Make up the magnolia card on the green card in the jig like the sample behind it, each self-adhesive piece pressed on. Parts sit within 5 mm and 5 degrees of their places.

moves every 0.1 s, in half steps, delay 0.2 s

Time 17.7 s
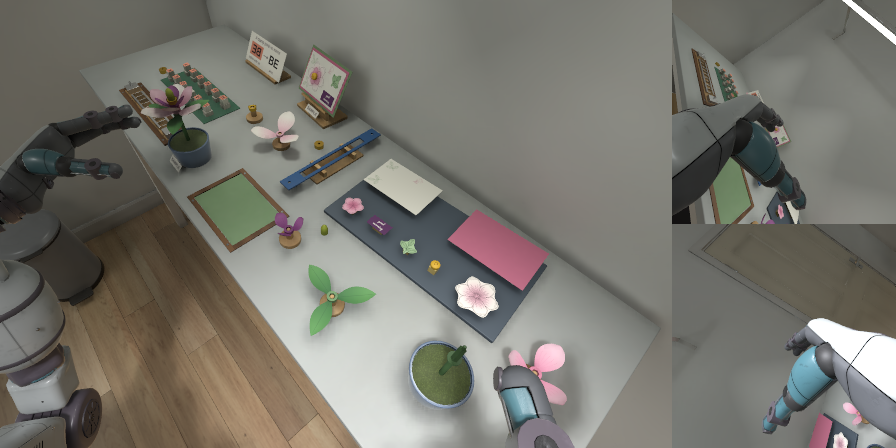C553 R541548254530493595595498470119t521486652i530630654m506630655e540645158 L414592361597495523523497403119t521513652i530370654m506370654e365701277

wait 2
R500502500
Re496500492 L500502500e503496490
Re494498488 Le505494484
Re492496487 Le505492479
Re491498486 Le505490476
R502502501e490494483 Le507488473
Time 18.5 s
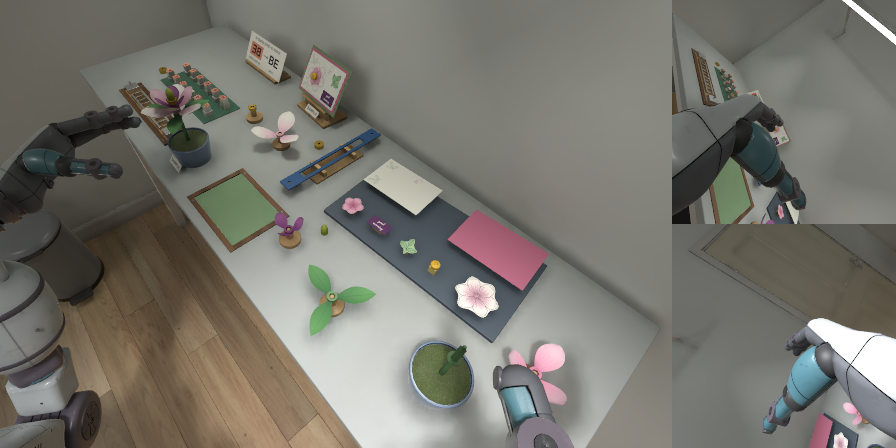C553 R541548254530493595595498470119t521486652i530630654m506630655e539645156 L414592361597495523523497403119t521513652i530370654m506370654e366700274

Re488494479 Le508486469
Re486492478 Le507484466
Re485492477 Le509482464
Re484490474 Le510480463
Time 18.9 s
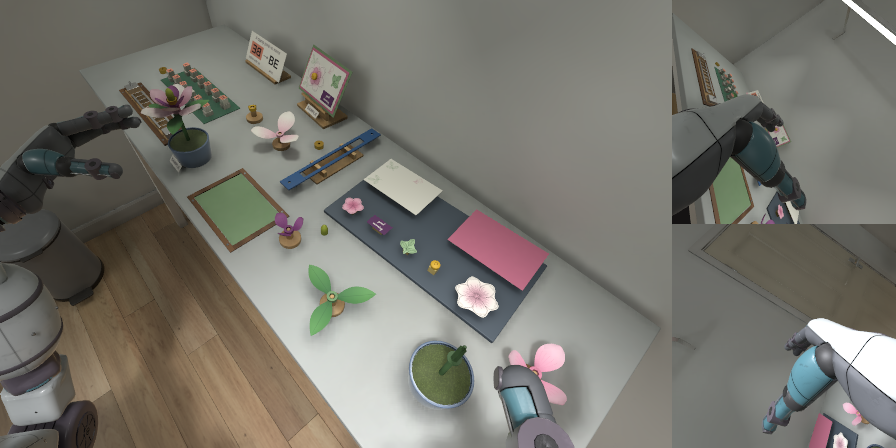C553 R541549254530493595595498470119t521486652i530630654m506630655e537643152 L415592361597495523523497403119t521513652i530370654m506370654e367697268

Re484490474 Le509478460
Re483488473 Le511476458
Re483488473 Le511474458
Re481486471 Le511474458
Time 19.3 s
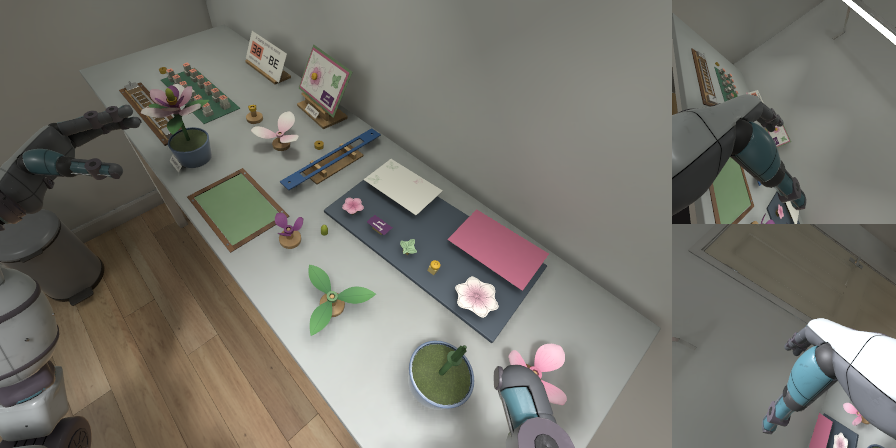C553 R541549254530493595595498470119t521486652i530630654m506630655e534641146 L415592361597495523523497403119t521513652i530370654m506370654e370693260

Re481486471 Le509472460
Re481484471 Le511470461
Re481484471 L500502500e511470461
Re481482471 Le508468461
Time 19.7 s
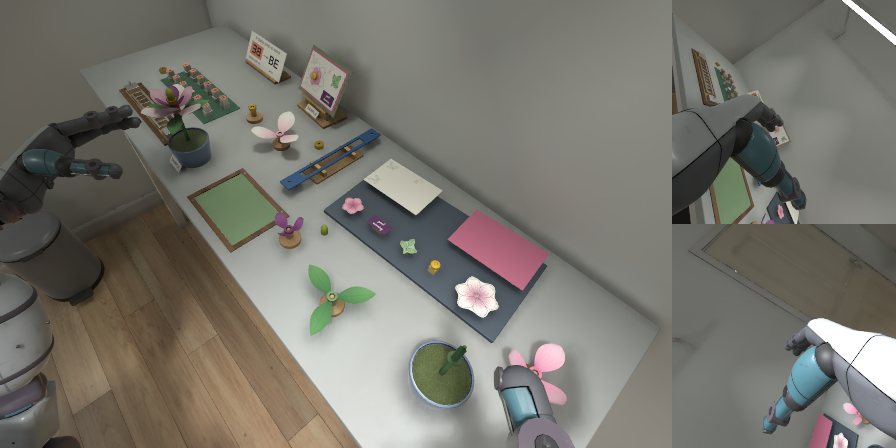C553 R541549254530493595595498470119t521486652i530630654m506630655e531638142 L415592361597495523523497403119t521513652i530370654m506370654e371688254

Re480482470 Le508468461
Re480480470 Le510466463
Re480478470 Le510464463
Re478474469 L497500500e511462464
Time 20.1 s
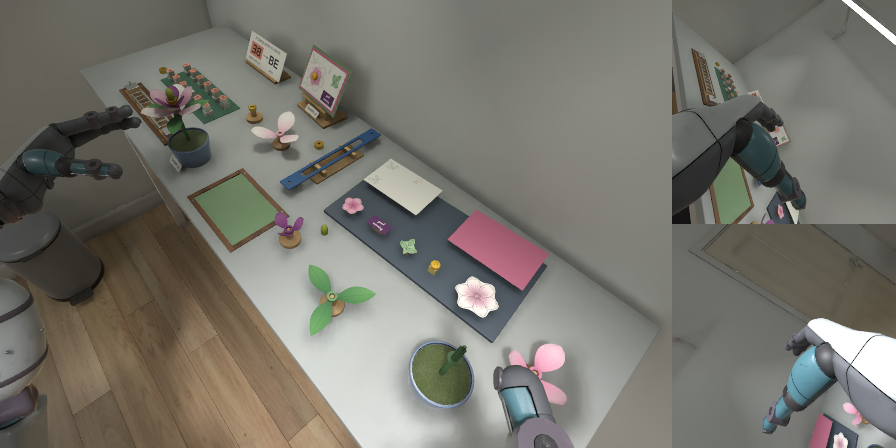C553 R541549254530493595595498470119t521486652i530630654m506630655e525634134 L415592361597495523523497403119t521513652i530370654m506370654e374680243

Re479470468 Le511460464
R500500500e481470469 L500500500e509462467
R500500500e483476475 Le509468474
Re486482482 L500500500e507476480
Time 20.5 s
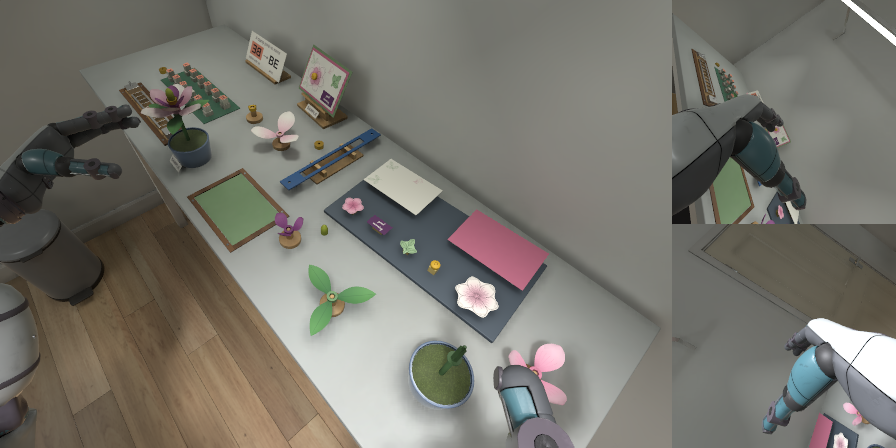C553 R541549254530493595595498470119t521486652i530630654m506630655e521628127 L414592361597495523523497403119t521513652i530370654m506370654e376671236

R500498500e489484487 Le506480485
Re493486490
R500496500 L500496500
R500498500e496492495 Le501492496
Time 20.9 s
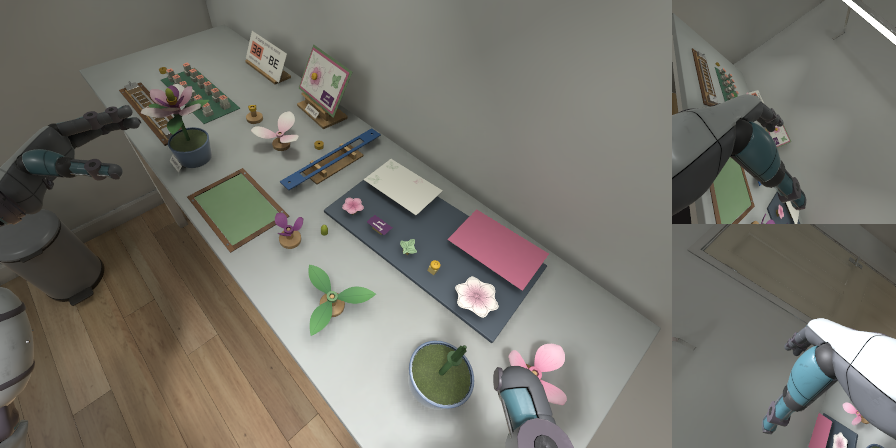C553 R541549254530493595595499470119t521486652i530630654m506630655e518624124 L415592361597495523523497403119t521513652i530370654m506370654e378667232

hold
hold
hold
hold
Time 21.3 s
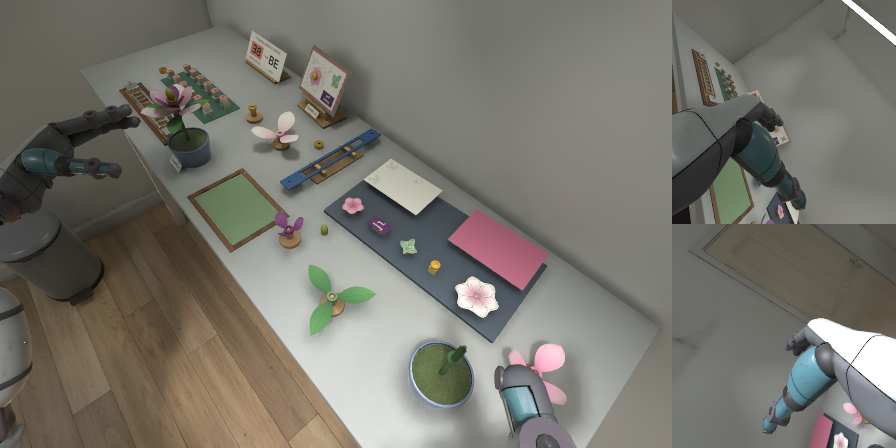C553 R541548254530493595595499470119t521486652i530630654m506630655e518623123 L415592361597496523523497403119t521513652i530370654m506370654e378666232

hold
L513502499502502501500
L528506498502504504500
R500500500 L547508500503506507500
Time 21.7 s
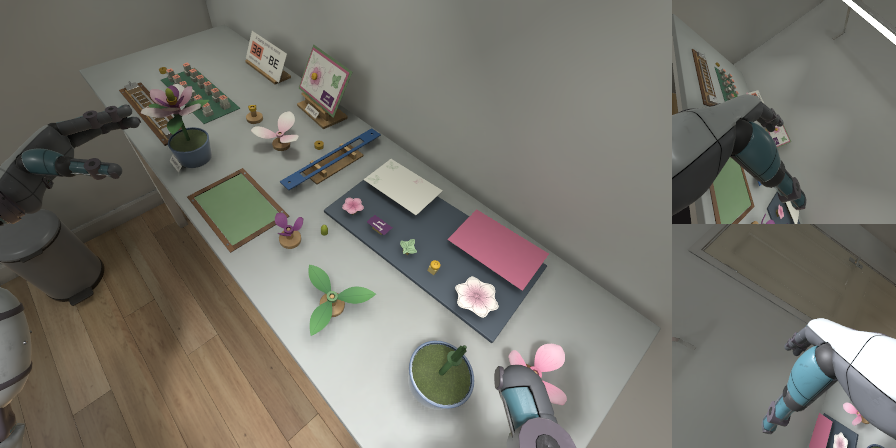C553 R541548254530493595595499470119t521486652i530630654m506630655e518623123 L415592361597496523523497403119t521513652i530370654m506370654e378666232

L563510499503510510500
L584512497506514512500
L600514496507516515500e488496523
L607512496507516515500e441494537
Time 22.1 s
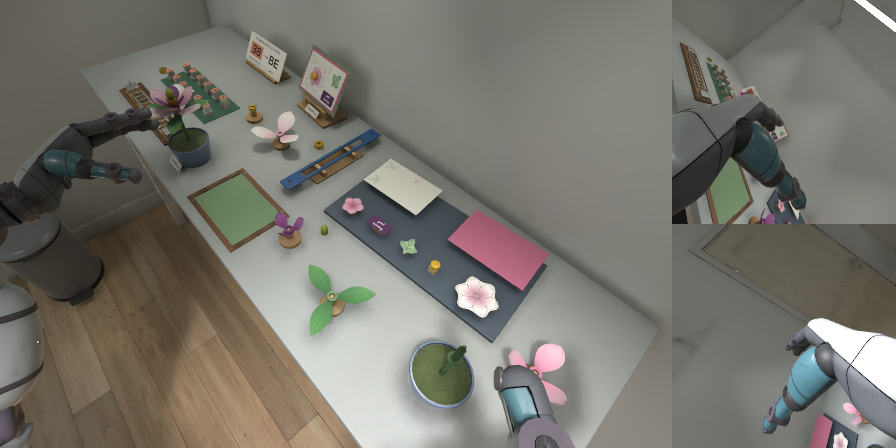C553 R541549254530493595595499470119t521486652i530630654m506630655e518623123 L426594361599501517517501401119t521513652i530370654m506370654e379665234

L607510496507518515500e403486556
L605510495508518516500e394476574
L605508495508516516500e427472580
L608510494505516516500
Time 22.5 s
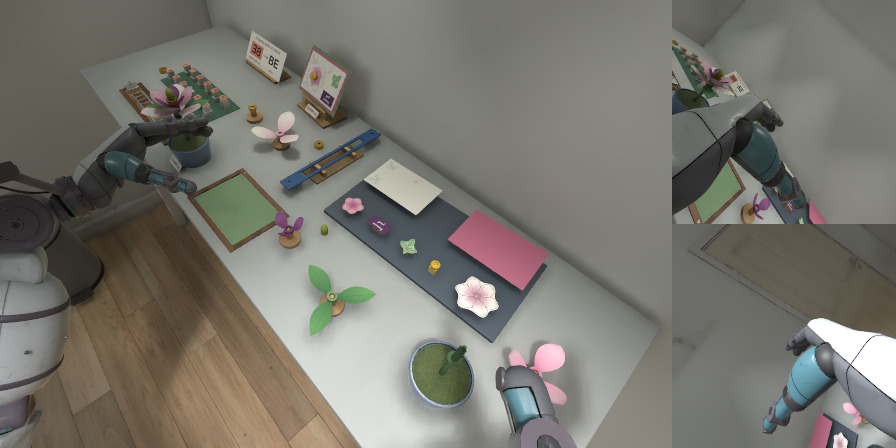C553 R541549254530493595595499470119t521486652i530630654m506630655e518623123 L449597359599511505504507400119t521514652i530370654m506370654e363662245

L610506496505518516500
L612504495508518516500
L610504496508516516500
L608504497507516515500
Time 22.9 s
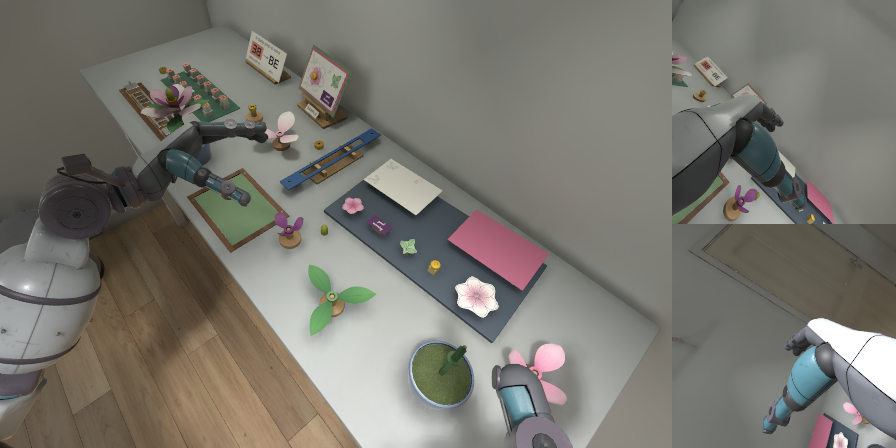C553 R541548254530493595595499470119t521486652i530630654m506630655e518623123 L472600358597523493490512401119t521514652i530370654m506370654e364658260

L608504497507516515500
L610506496507516515500
L610506496507516517500
L610506496507516517500
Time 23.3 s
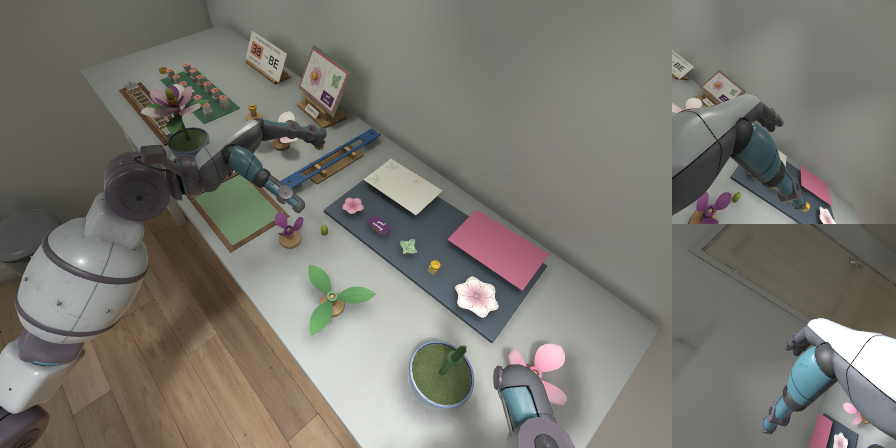C553 R541548254530493595595499470119t521486652i530630654m506630655e518623124 L495601357593534483477515404119t521514652i530370654m506370654e374653273

L610506496508518516500
L610508496508518516500
L610510498507516515500e579460545
L610512498507516515500
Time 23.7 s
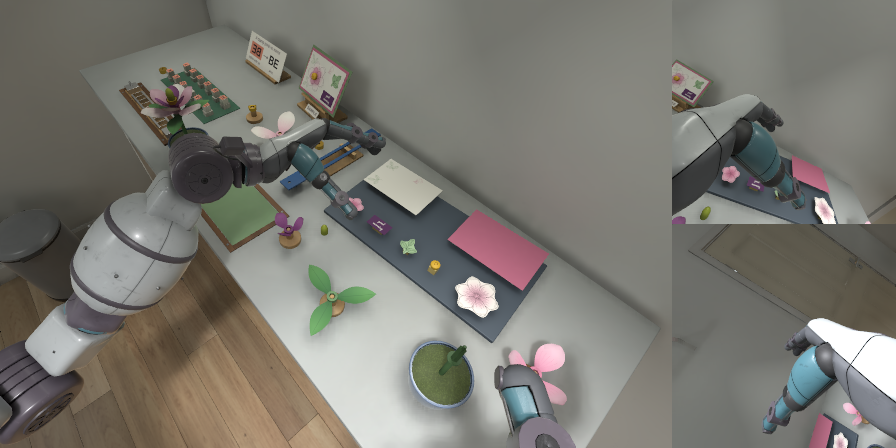C553 R541548254530493595595499470119t521486652i530630654m506630655e518623124 L518604355585546473462517409119t521514652i530370654m506370654e387645286

L611514494508516516500
L608518494508516516500
L608522494507516515500
L607526496507516515500
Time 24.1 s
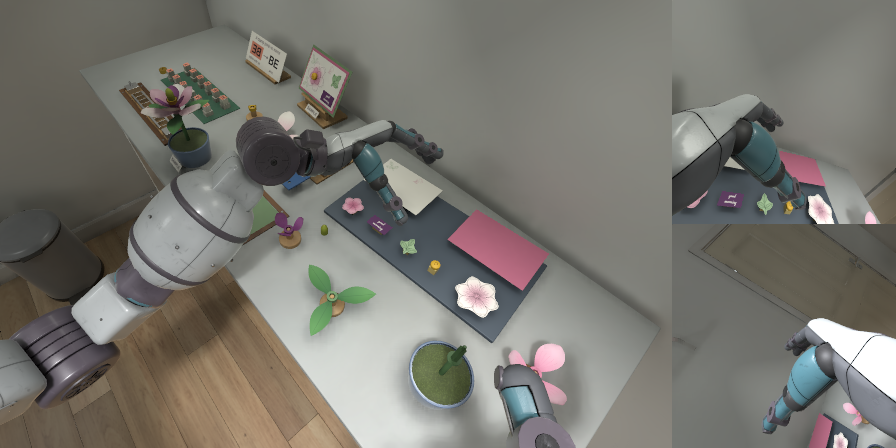C553 R541548254530493595595499470119t521486652i530630654m506630655e518623124 L541607354575557466449516415119t521514652i530370654m506370654e404635294

L607532496508514516500
L604540496508514516500
L600546496508516516500
L587554496508514513500
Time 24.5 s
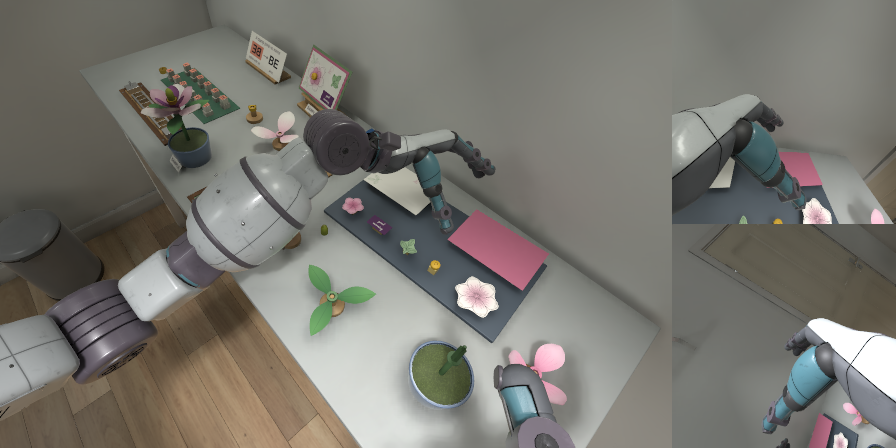C553 R541548254530493595595499470119t521486652i530630654m506630655e518623124 L563614353563567461438513423119t521514652i530370654m506370654e423624298

L574558497508512513500
L557556497506510512500
L542544501506508509500
L526536499504506505500
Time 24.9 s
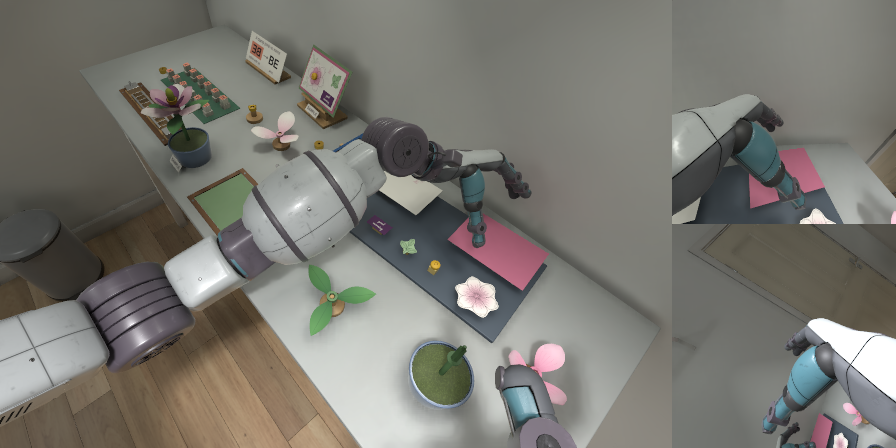C553 R541549254530493595595499470119t521486652i530630654m506630655e518623124 L580627352551575457428510431119t521514652i530370654m506370654e440612298

L513524499502504504500
L506512499
hold
hold
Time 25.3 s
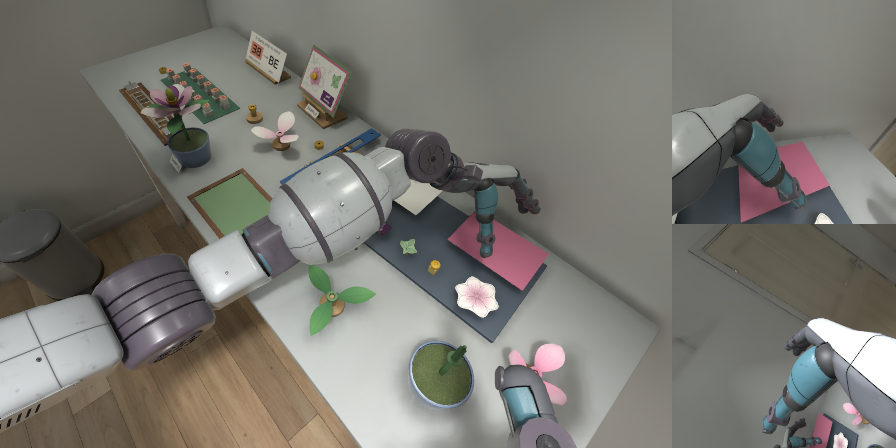C553 R541548254530493595595499470119t521486652i530630654m506630655e518623123 L585634351546577456425508435119t521514652i530370654m506370654e445608297

hold
L500510500
L501520498
L501528496
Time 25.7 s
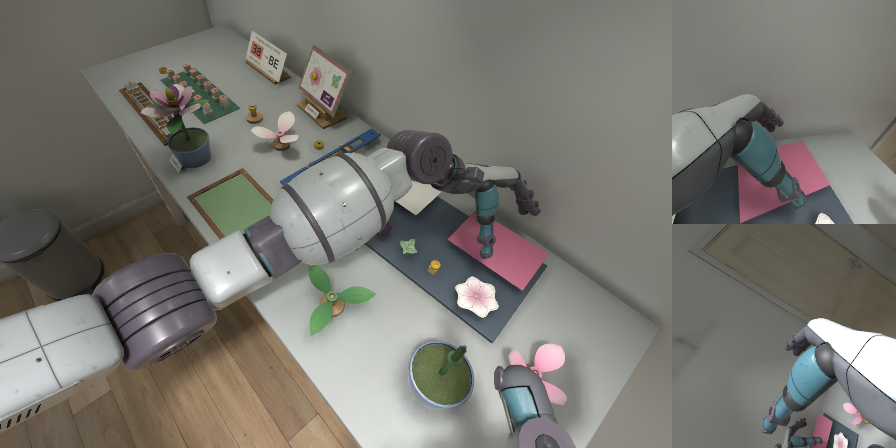C553 R541548254530493595595499470119t521486652i530630654m506630655e518623123 L585634351546578457425508434119t521514652i530370654m506370654e445608297

L502530494503500500500
L501534496
L500532497
L499524502
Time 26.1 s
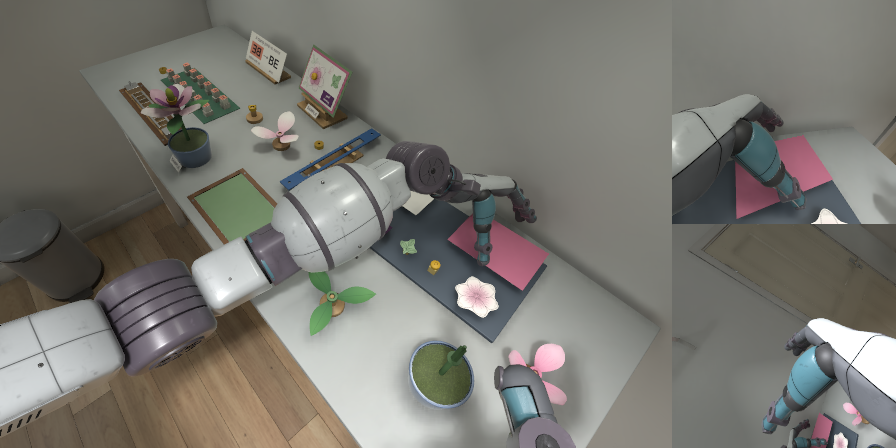C553 R541548254530493595595499470119t521486652i530630654m506630655e518623123 L586641350546578458425509435119t521514652i530370654m506370654e445610295

L499518502
L500512500
L500508500
hold
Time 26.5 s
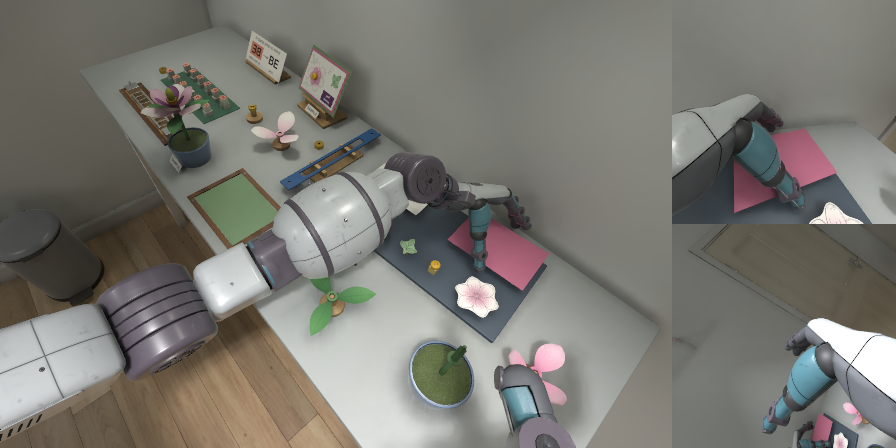C553 R541548254530493595595499470119t521486652i530630654m506630655e518623123 L585645350546578458425509435119t521514652i530370654m506370654e445611294

hold
Lt500499500i500501500m500502500
Lt500496501i500505501m500505500
Li500505501
Lt500494501i500507501m500505500
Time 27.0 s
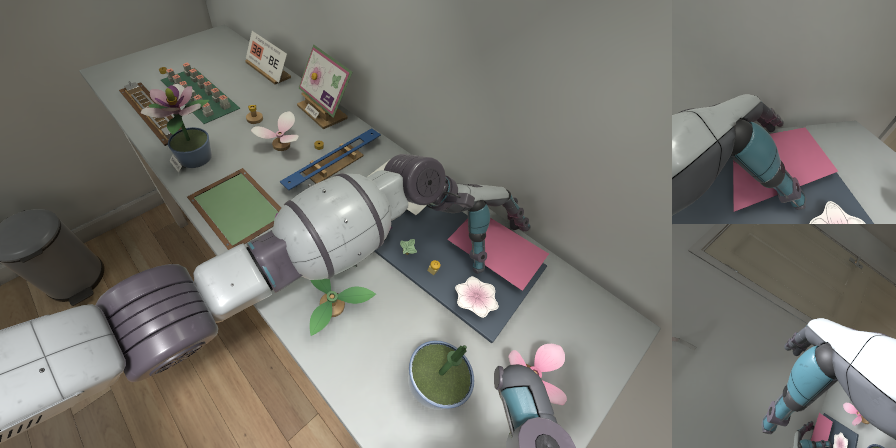C553 R541548254530493595595499470119t521486652i530630654m506630655e518623123 L585645350546578458425509435119t522512652i530373654m506372654e445611294

Lt500497501i500505500m500505500
Lt500497501i500499500m500501500
Lt500494501i500499500
hold
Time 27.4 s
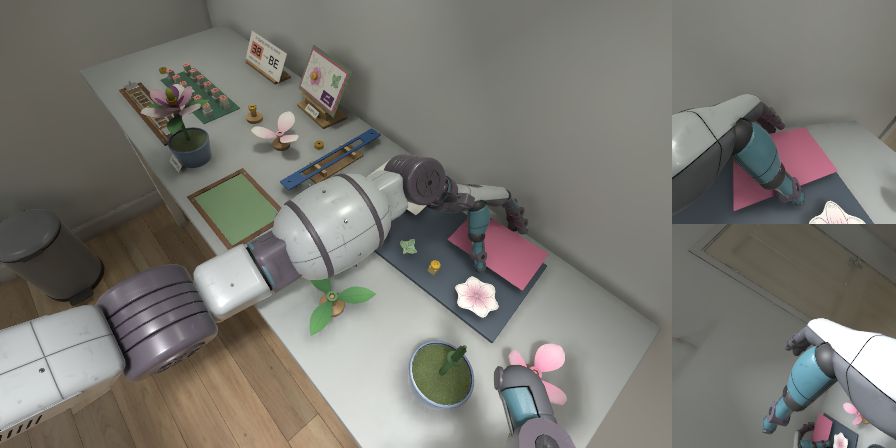C553 R541548254530493595595499470119t521486652i530630654m506630655e518623123 L585645350546578458425509435112t522510653i530379655m506377654e445611294

Lt499493501i500503500m500501500
hold
Lm500504501
Lt500497501i500501501
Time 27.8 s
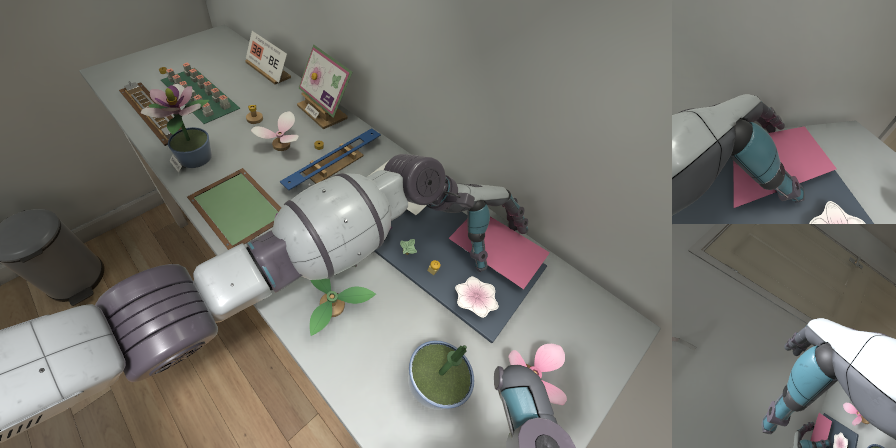C553 R541548254530493595595499470119t521486652i530630654m506630655e518623123 L585645350546578458425509435108t522506653i530380655m506375654e445611294

hold
Lt500496501i500501500
hold
L500500500501500498500
L500500500502500497500
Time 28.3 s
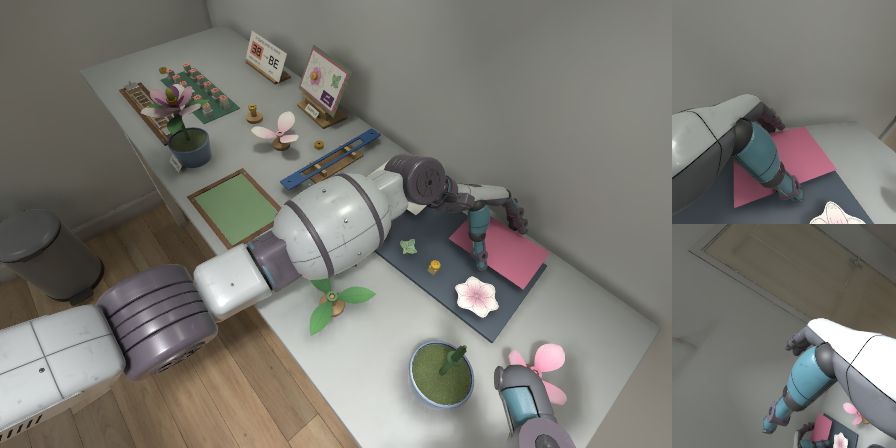C553 R541548254530493595595499470119t521486652i530630654m506630655e518623123 L585645350546578458425509435108t522506654i530381656m506375655e445611294

L498498499502500497500
L500496497502500497500
L501494498
L500488500500500500500
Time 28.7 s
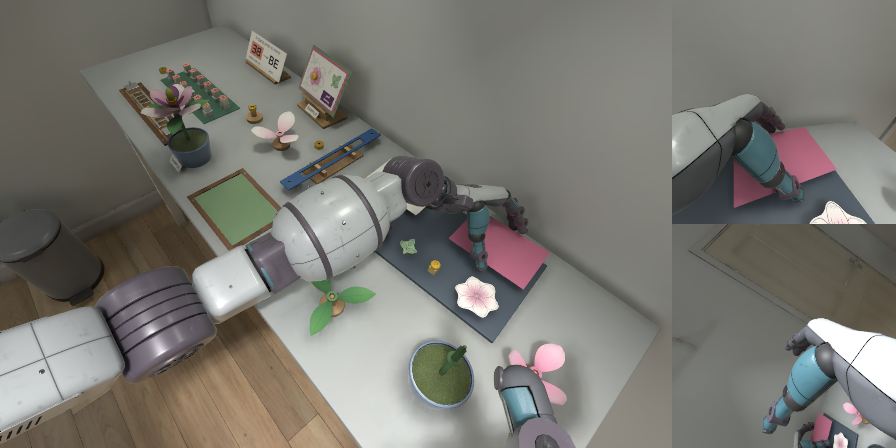C553 R541548254530493595595499470119t521486652i530630654m506630655e518623123 L585645350548578459425511435107t522506654i530381655m506375655e444612294

L499478502499500502500
L494470501t500498500
L488460503m500500499
L471456506500502500500t500502499i500499500m500501499
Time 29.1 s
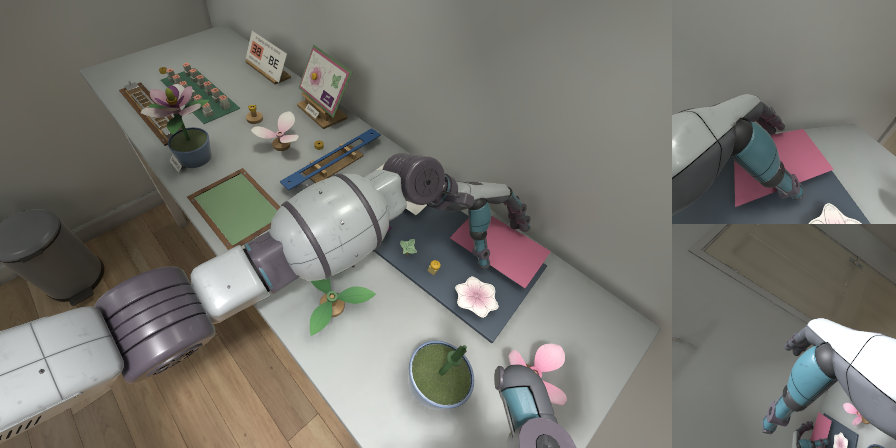C553 R541548254530493595595499470119t521486652i530630654m506630655e518623123 L585642350548578459425511435103t522503654i530381655m506378655e443612295

L474470506t500501500i500501500m500500499
Lt500503499i500499500
L500500500t499500500m500501500
Lt500497500i500501500m500502500
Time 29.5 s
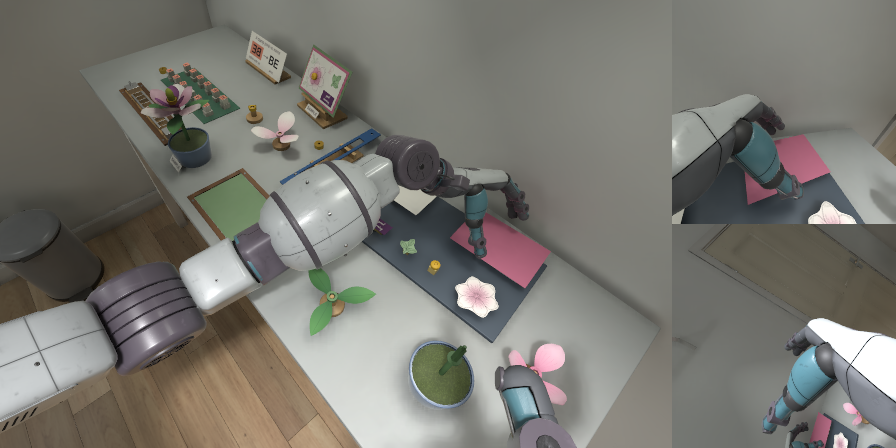C553 R541548254530493595595498470119t521486652i530630654m506630655e518623123 L581634351547578459425512435103t522503654i530381655m506379654e439613297

L503500500
L510500500t500501500i500498500m500498500
L517500500499498502500t500508499i500493499m500493500
L524506500498498503500t500511498i500492499m500491500
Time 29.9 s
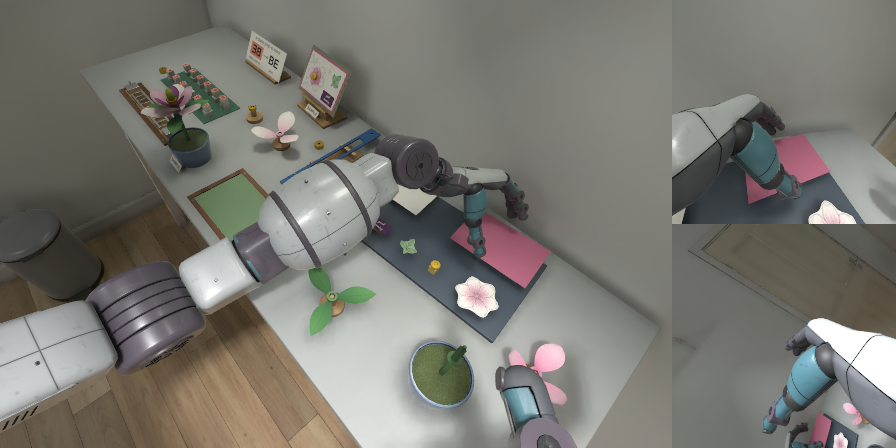C553 R541549254530493595595499470119t521486652i530630654m506630655e518623123 L581635351547578458425511435100t521501654i530381655m506380654e439613297

L524514500498498503500
L520522500i500497499
L513530499499498502500t500502500
L504534501i500499500
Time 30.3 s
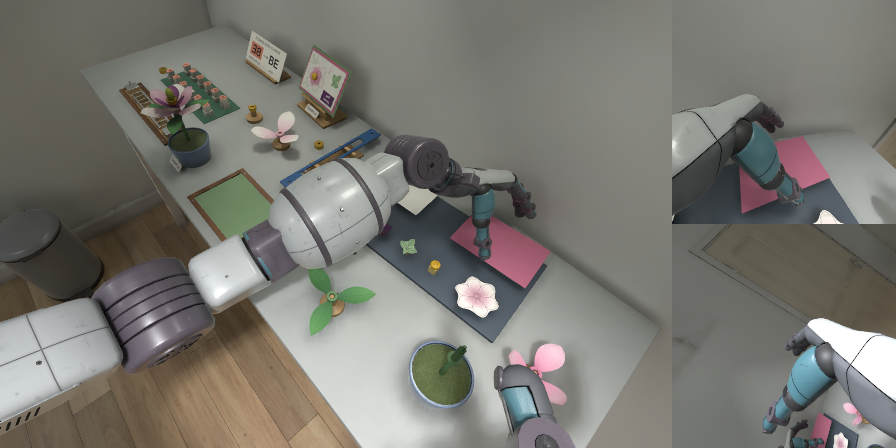C553 R541548254530493595595499470119t521486652i530630654m506630655e518623123 L586636351546578458425509434119t521511652i530373654m506372654e446608295

L502532501
L500528500
L500520500
L500512500
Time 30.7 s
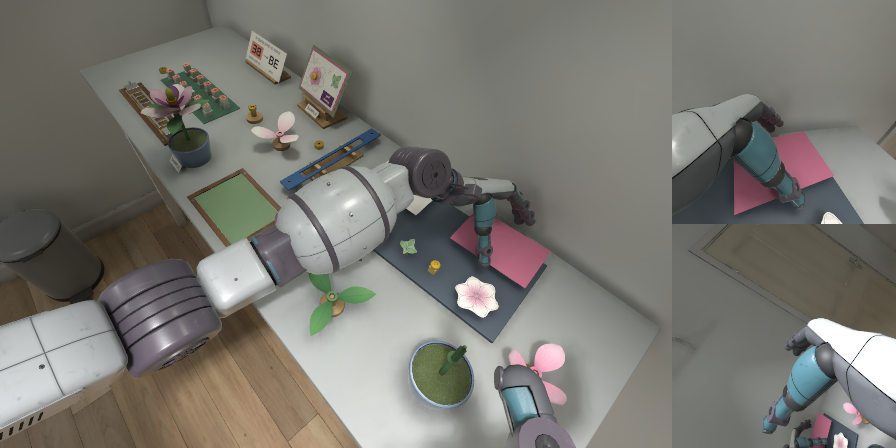C553 R541548254530493595595499470119t521486652i530630654m506630655e518623123 L587643351546578457425508434119t521513652i530371654m506371654e447608294

L500506500
hold
hold
Lt500499500i500504500m500503500
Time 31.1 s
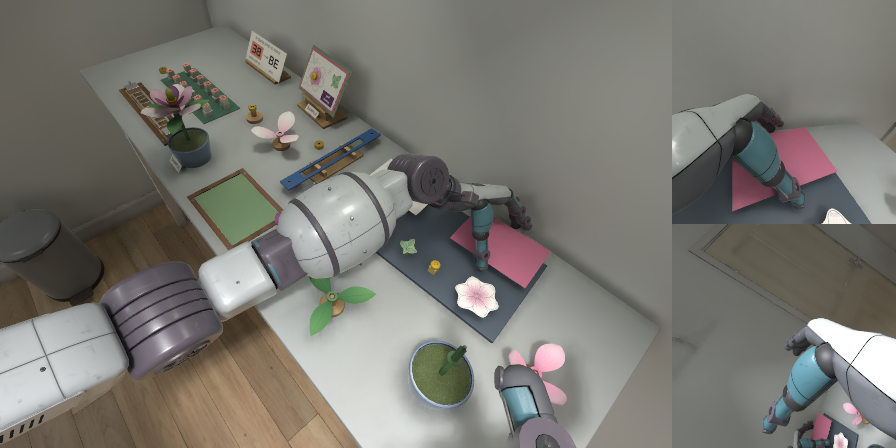C553 R541548254530493595595499470119t521486652i530630654m506630655e518623123 L587646351546578458426508434119t521513652i530372654m506371654e447609294

Lt500496501i500507501m500506500
Lt500495501i500506500
Lt500493501i500504500m500506500
Lt500495501i500501500m500501500
Lt500495502i500501501
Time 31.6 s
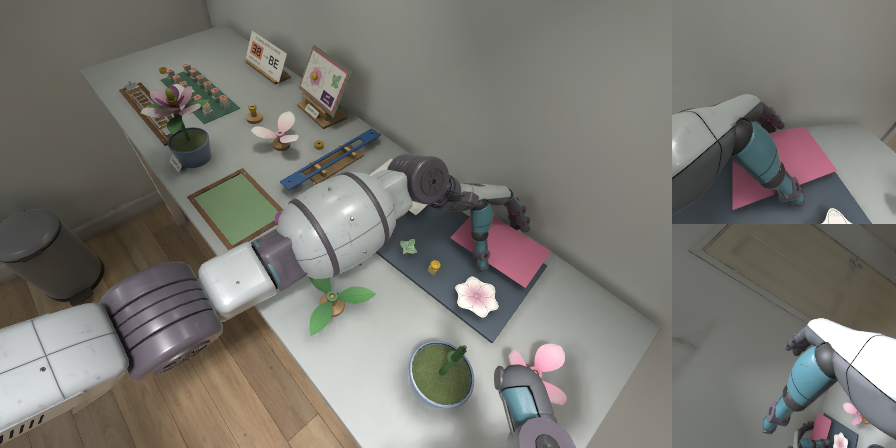C553 R541548254530493595595499470119t521486652i530630654m506630655e518623123 L587646351546578458426508434110t522508653i530379655m506376654e447609294

Lm500502501
Lt499494501i500503501m500504501
Lt499495500
Li500502500
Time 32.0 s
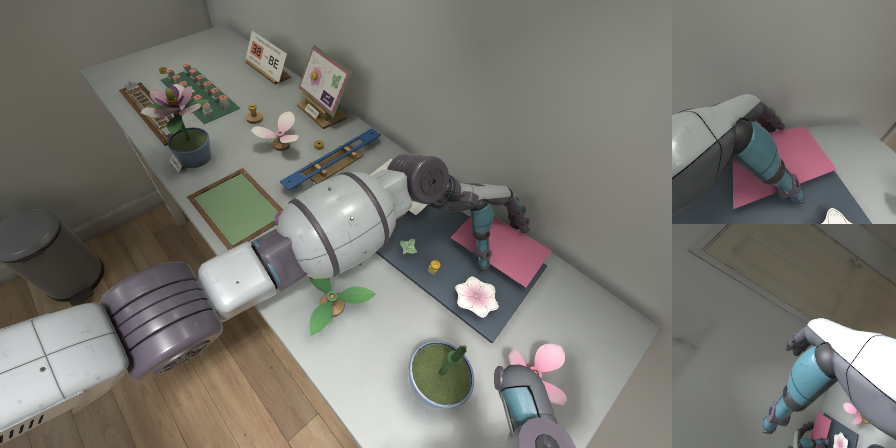C553 R541548254530493595595499470119t521486652i530630654m506630655e518623123 L587646351546578458426508434108t522507654i530381655m506375655e447609294

hold
hold
L500498500
L500494500
L500490500
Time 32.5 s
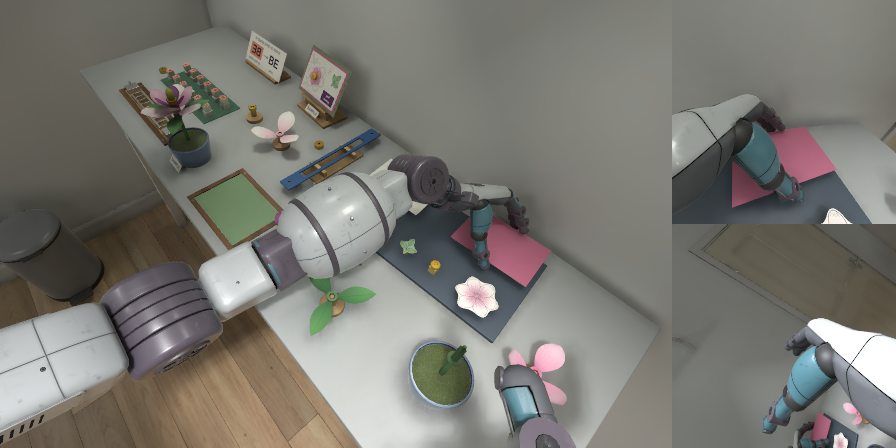C553 R541548254530493595595499470119t521486652i530630654m506630655e518623123 L587646351546578458426508434107t521506653i530383656m505375655e447609294

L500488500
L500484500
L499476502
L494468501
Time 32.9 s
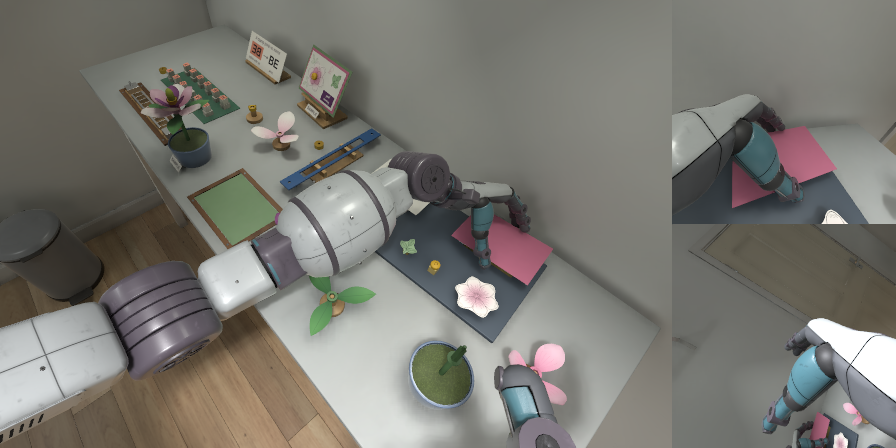C553 R541548254530493595595499470119t521486652i530630654m506630655e518623123 L587644351546578458426508434107t521506653i530383656m505375655e447609294

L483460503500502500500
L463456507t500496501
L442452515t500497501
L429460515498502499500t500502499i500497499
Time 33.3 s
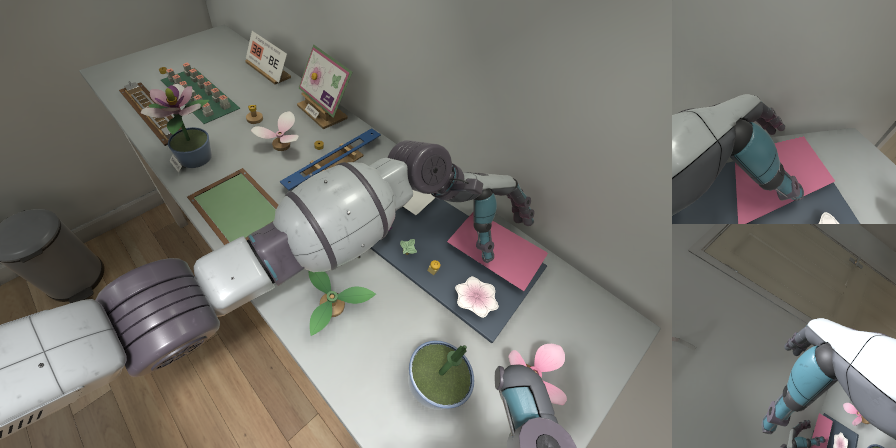C553 R541548254530493595595499470119t521486652i530630654m506630655e518623123 L585636352546578458425508434102t521503654i530383656m506379655e443610297

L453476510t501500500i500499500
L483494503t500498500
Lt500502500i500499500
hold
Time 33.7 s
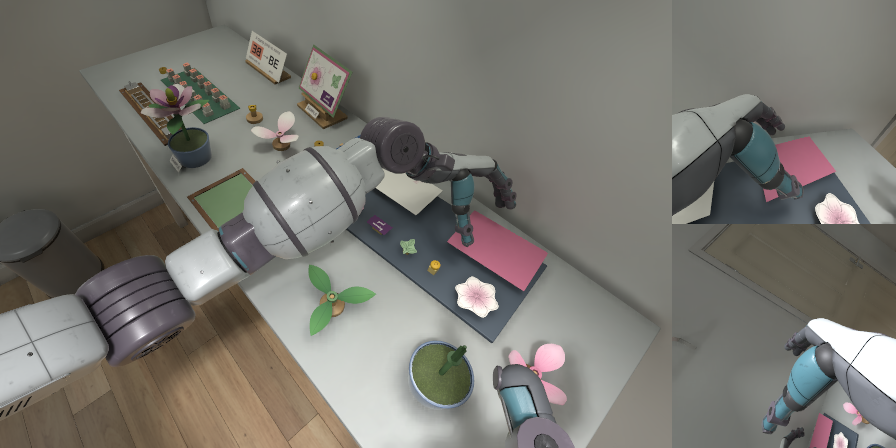C553 R540548254530493595595498470119t521486652i530630654m506630655e518623123 L573629354546578457425509434102t521503654i530381655m506379655e434614300

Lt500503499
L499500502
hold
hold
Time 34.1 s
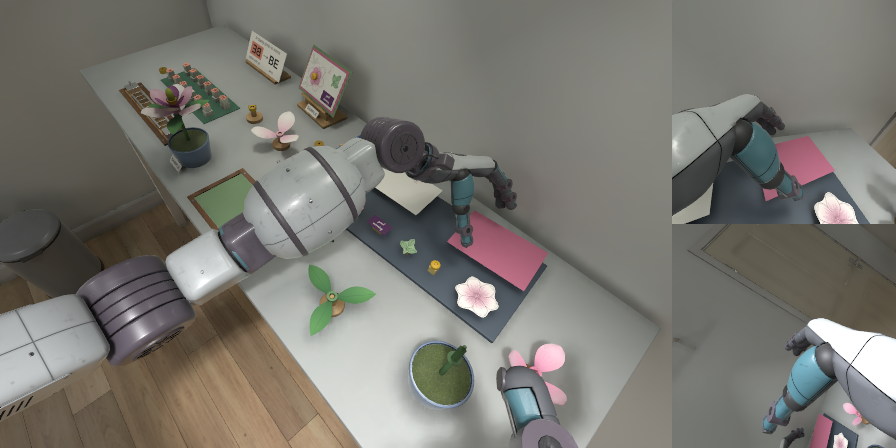C553 R541548254530493595595499470119t521486652i530630654m506630655e518623123 L574630354546578457425508435104t521504653i530380655m506379655e435614300

hold
L511502495t500504500i500496499m500497499
L521504491500498500500t500507500i500494500m500493500
L533510485500496500500t500507499i500495500m500492500
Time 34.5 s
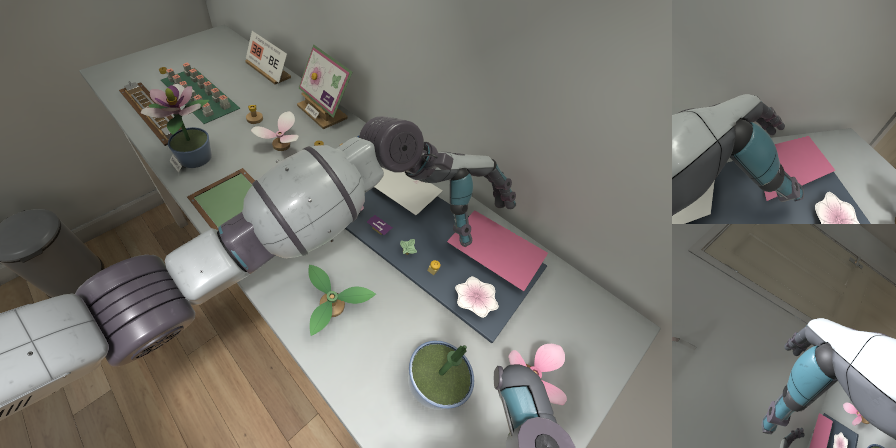C553 R541548254530493595595499470119t521486652i530630654m506630655e518623123 L574630354546578457425508435104t521504653i530380655m506379655e435614299

L539518484500496500500i500496499m500495500
L539526484500496500500
L532532486502496501500
L519538491
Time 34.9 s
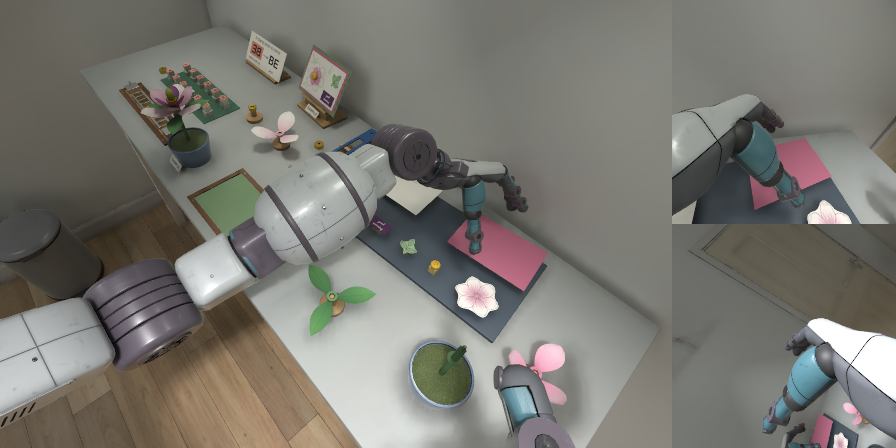C553 R541548254530493595595499470119t521486652i530630654m506630655e518623123 L581632351547577457426508433118t521512652i530375655m505371655e441612296

L511538495
L503538500
L500532500
L500526500
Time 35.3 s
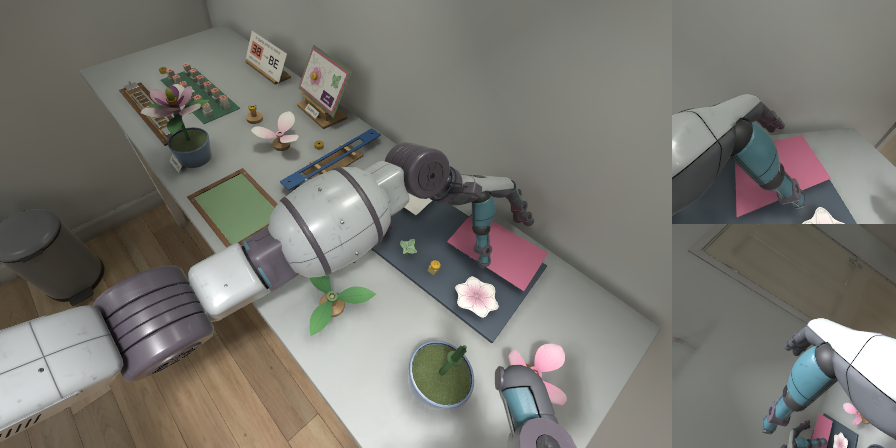C553 R541548254530493595595499470119t521486652i530630654m506630655e518623123 L585640349547578459427508432118t521512652i530377656m505371655e443612294

L500518500
L500510500
L500506500
hold
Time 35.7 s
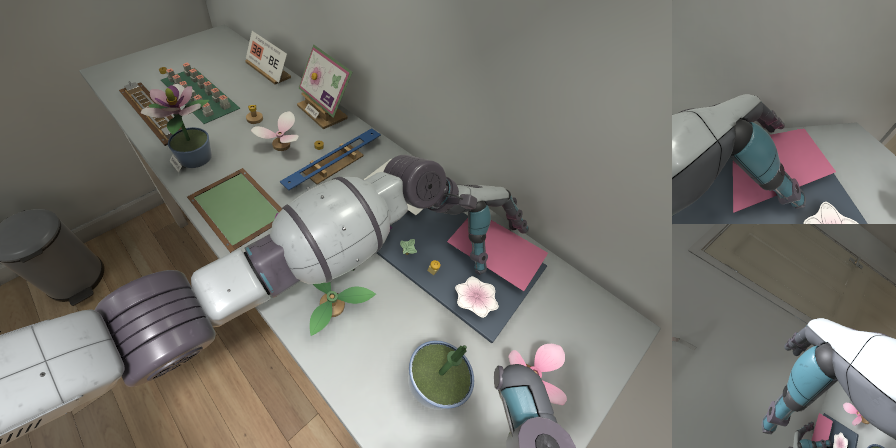C553 R541548254530493595595499470119t521486652i530630654m506630655e518623123 L585645350547578459427508432118t521512652i530377656m505371655e444613293

hold
Lt500494501i500497499m500501500
Lt500492501i500500499m500505500
Li500500499
L500500500t500498501i500499499m500505500
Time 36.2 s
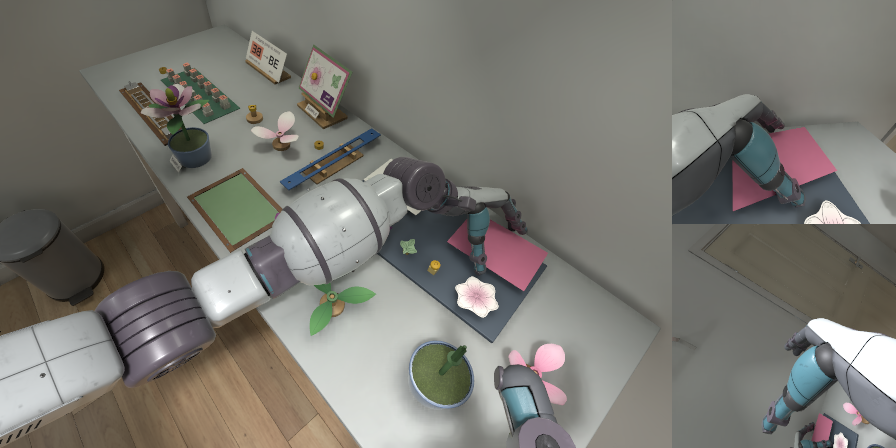C553 R541548254530493595595499470119t521486652i530630654m506630655e518623123 L585646349547578459427508432113t521509653i530378656m506373655e444613293

Li500496498m500505500
Lm501500500
Lt500497501i500490498
Lt500493501i500493498m500501500
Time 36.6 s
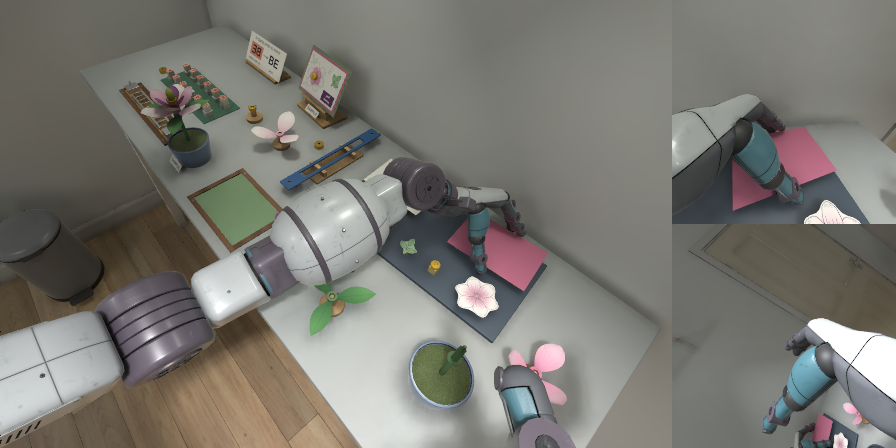C553 R541548254530493595595499470119t521486652i530630654m506630655e518623123 L585646350547578459427508432109t521509653i529382657m506377654e444613293

hold
hold
Lt500495501
hold
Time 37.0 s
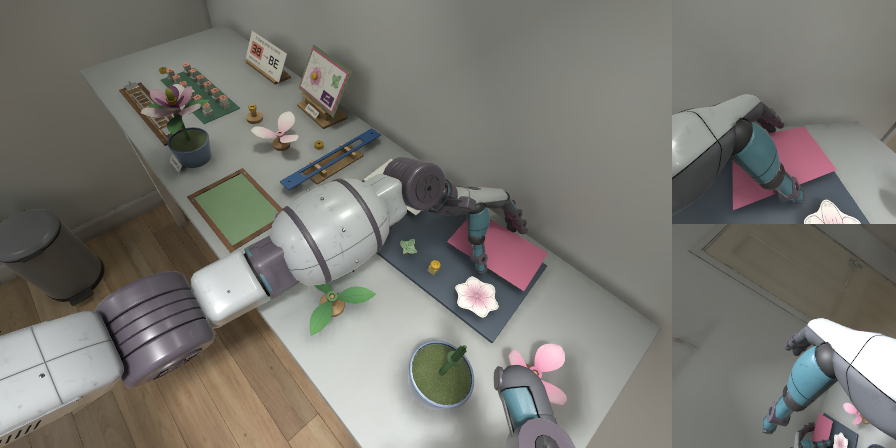C553 R541548254530493595595499470119t521486652i530630654m506630655e518623123 L585646349547578459427508432111t521507653i529375655m506376654e444613293

hold
L500498500
hold
L500498500m500503500
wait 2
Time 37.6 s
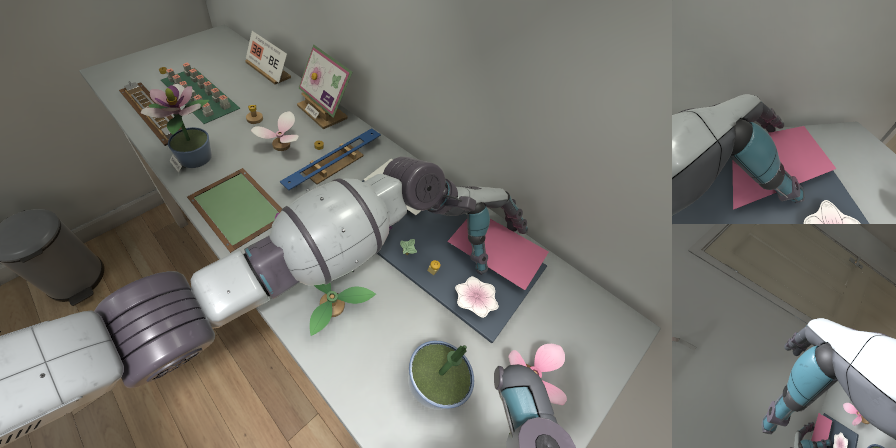C553 R541548254530493595595499470119t521486652i530630654m506630655e518623123 L585645349547578459427508432111t521506653i529375655m506375654e443614293

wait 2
L500498500
L500496500
L500492500
L500488500
L500482500t499496500m501504500
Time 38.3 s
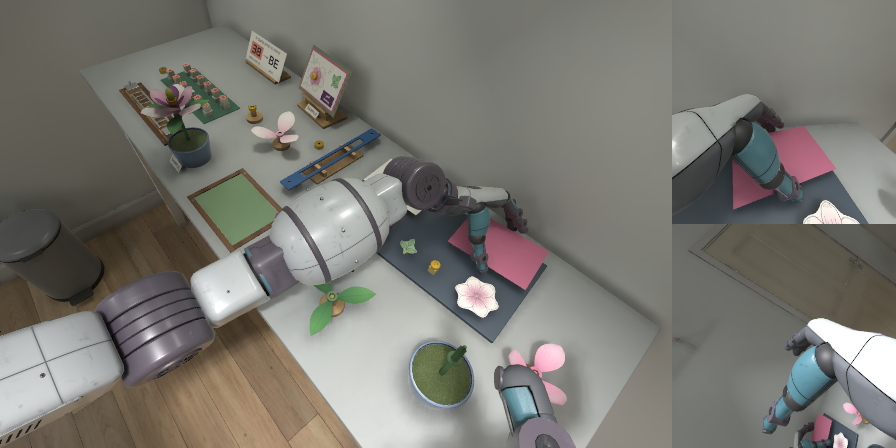C553 R541548254530493595595499470119t521486652i530630654m506630655e518623123 L585645349547578459427508432111t521506653i529375655m506375654e443613293

L499478502
L494470501
L488462503
L467456508
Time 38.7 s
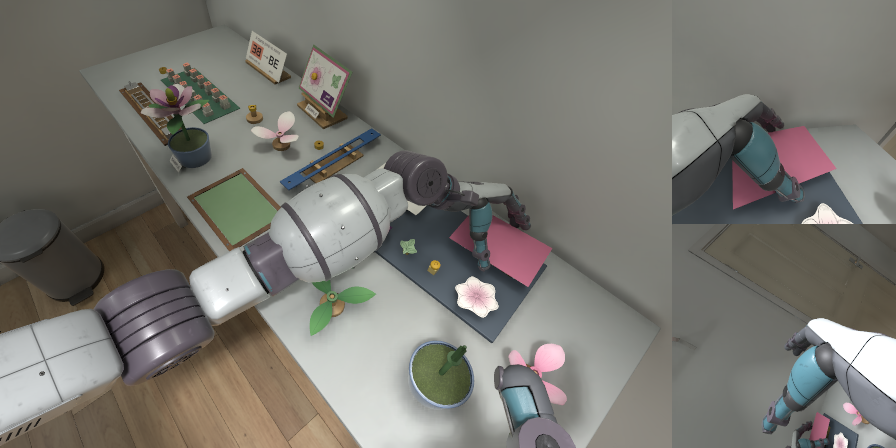C553 R541548254530493595595499470119t521486652i530630654m506630655e518623123 L585641349547578459427508432111t521506653i529375655m506375654e443613294

L448452514498502499500
L425456518498504499500
L410460521
L402468523499504502500
